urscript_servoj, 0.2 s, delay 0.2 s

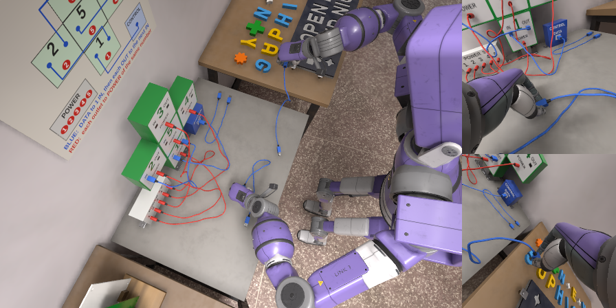R joints 71 81 -45 133 47 -80 39, 444 -347 247, 3 -34 -94, 100 7 0, 1, tips 16 37 124, 16 61 125, 6 45 63, -10 43 55. L joints 91 49 -108 105 20 -34 95, 481 102 18, -4 -32 -95, -99 14 0, 5, tips 14 -33 125, 16 -62 126, 7 -45 63, -11 -43 55. Torso joints 441. Base. Camera 445 364 1094, 11 -34 -93, -96 -28 -1
servoj([1.2347, 1.4190, -0.7897, 2.3147, 0.8257, -1.3959, 0.6891]) # right
rq_move(253) # right
set_thumb([0.016, 0.037, 0.124]) # right
set_index([0.016, 0.061, 0.125]) # right
set_middle([0.006, 0.045, 0.063]) # right
set_ring([-0.010, 0.043, 0.055]) # right
servoj([1.5873, 0.8510, -1.8778, 1.8397, 0.3440, -0.5881, 1.6584]) # left
rq_move(242) # left
set_thumb([0.014, -0.033, 0.125]) # left
set_index([0.016, -0.062, 0.126]) # left
set_middle([0.007, -0.045, 0.063]) # left
set_ring([-0.011, -0.043, 0.055]) # left
set_torso([0.441])
set_base([0.000, 0.000, 0.0000])

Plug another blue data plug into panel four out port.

rq_move(255) # right
set_thumb([0.019, 0.061, 0.114]) # right
set_index([0.020, 0.037, 0.115]) # right
rq_move(209) # left
set_thumb([0.015, -0.025, 0.125]) # left
set_index([0.016, -0.071, 0.126]) # left
set_middle([0.007, -0.044, 0.070]) # left
set_ring([-0.010, -0.041, 0.061]) # left
set_base([0.000, 0.000, 0.0002])
